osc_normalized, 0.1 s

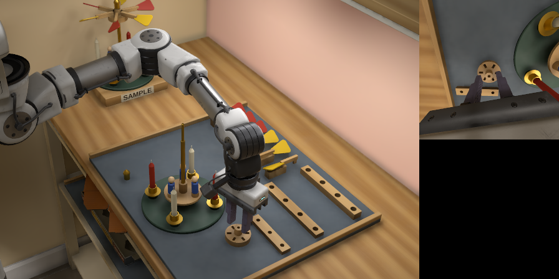R 615 -331 61, 0 -1 -100, -27 96 0, 31. Base. Camera 69 -1061 973, 43 67 -60, 85 -52 2

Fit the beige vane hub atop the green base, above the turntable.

[-0.002, 0.002, -0.036, 0.000, 0.000, 0.000, 0.44, 0.000, 0.000, 0.000]
